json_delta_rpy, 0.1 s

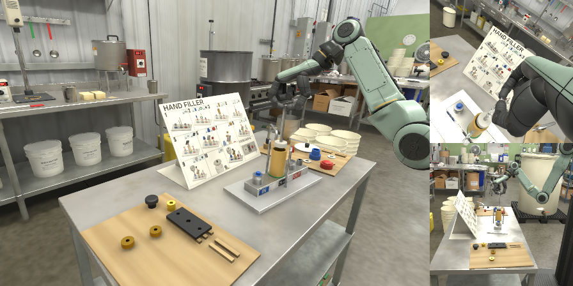R 553 -28 268, 0 18 -98, 94 34 6, 0, tips 22 41 129, 25 65 131, 8 54 76, -13 51 67. Base. Camera 121 613 437, 71 -60 -36, -64 -77 3

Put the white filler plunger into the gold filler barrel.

{"arm": {"position": {"x": 0.0, "y": 0.0, "z": -2.3}, "rotation": {"roll": 0.1, "pitch": -0.2, "yaw": 0.0}}}
